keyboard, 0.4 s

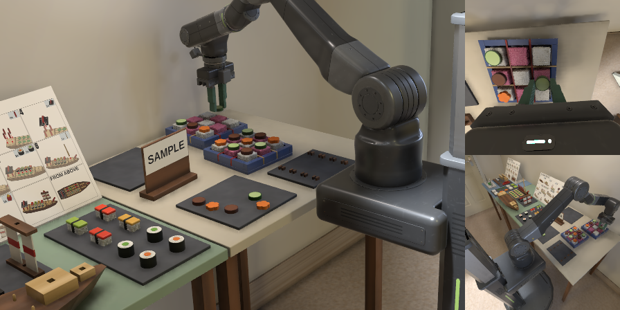R -87 721 2145, 0 100 0, 67 0 74, 30. Base. Camera 800, -2 38 93, 100 6 0

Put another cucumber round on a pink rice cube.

> a1 f16 s1 x2
